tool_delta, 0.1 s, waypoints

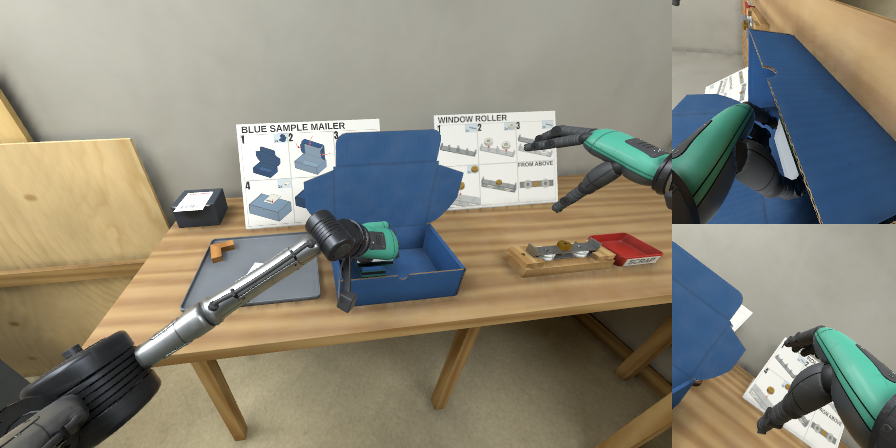R 370 180 433, -26 70 67, -26 -71 65, 96, tips 15 -12 123, 21 106 124, 4 106 125, -13 107 122, -28 104 102. L 78 380 458, -7 73 68, -99 1 -11, 52, tips 13 -2 125, 14 -95 126, 6 -44 63, -10 -43 56, -22 -42 51. Base. Head 5 24. Camera 423, -1 54 84, 100 1 0

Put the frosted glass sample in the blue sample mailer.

R500500500 L493500492501500501503t500502500i500498500m500500500r500502500l501500500 B499499500 E499500
